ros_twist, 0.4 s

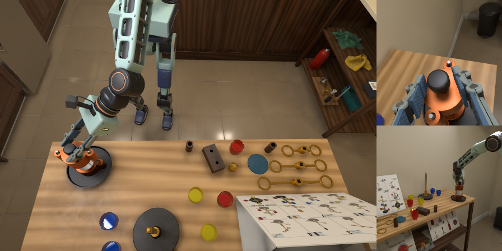R 727 16 177, 51 -58 -64, -75 -66 0, 46. Camera 900 365 774, -48 -3 -88, -18 98 7

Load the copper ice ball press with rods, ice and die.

twist: {linear: {x: -0.038, y: 0.044, z: 0.062}, angular: {x: 0.00, y: 0.00, z: 0.00}}
gripper: {position: 0.046}
